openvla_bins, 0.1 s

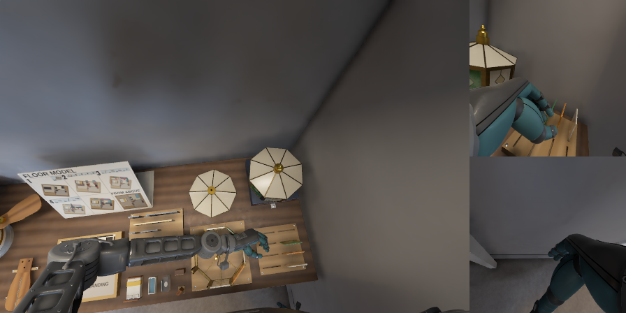R 258 725 913, -33 16 93, 84 51 21, 96, tips 15 -12 123, 21 106 124, 4 106 125, -13 107 122. L 106 364 731, 59 70 41, -70 70 -18, 17, tips 15 -31 124, 21 -63 126, 4 -63 126, -13 -63 121. Base. Head -7 69. Camera 1740, 0 -36 -93

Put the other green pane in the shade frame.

128 128 128 128 128 128 255 128 128 128 128 128 128 128 128 128 128 128 128 134 126 128 128 122 113 45 128 128 128 128 128 128 128 128 128 128 128 128 128 128 128 128 128
